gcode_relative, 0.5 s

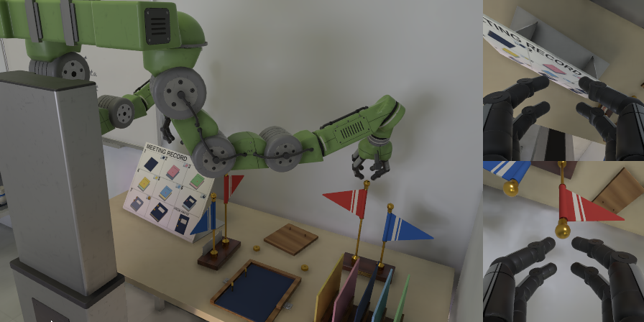R 594 -524 345, 46 19 -87, -38 92 0, 19, tips 19 -17 147, 18 18 146, -18 17 147, -18 -17 147. L 547 193 334, 0 0 -100, 35 -94 0, 34, tips 18 25 147, 18 -25 146, -18 -25 146, -18 25 146. Base. Camera -584 -751 815, 81 47 -36, 51 -86 2

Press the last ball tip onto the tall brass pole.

T1 G91 G1 X0.1 Y0.4 Z-0.2 A0.0 B0.0 C0.0 S2.5
T1 M100 (thumb) 0.0 7.6 0.0
T1 M100 (index) 0.0 -5.8 0.0
T1 M100 (middle) 0.0 -7.2 0.1
T1 M100 (ring) 0.0 8.3 0.1
T2 G91 G1 X0.0 Y0.0 Z0.0 A0.0 B0.0 C0.0 S34.6
